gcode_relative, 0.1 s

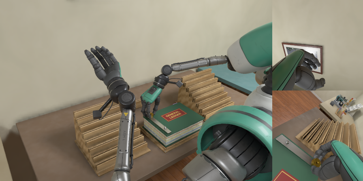R 520 -70 100, -1 -1 -100, 12 99 -1, 19, tips 16 30 124, 23 63 125, 6 65 125, -10 40 61, -21 41 55. L 557 232 470, 64 23 73, -62 71 32, 34, tips 15 -22 125, 21 -71 125, 4 -72 126, -13 -72 121, -28 -74 110. Base. Camera -56 666 738, 59 -64 -48, -73 -69 2

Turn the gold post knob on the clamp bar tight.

T1 G91 G1 X-0.1 Y0.3 Z0.4 A0.0 B-0.2 C-7.8 S4.0
T1 M100 (ring) 0.1 0.5 -1.5
T2 G91 G1 X0.0 Y0.0 Z0.0 A0.0 B0.0 C0.0 S34.0
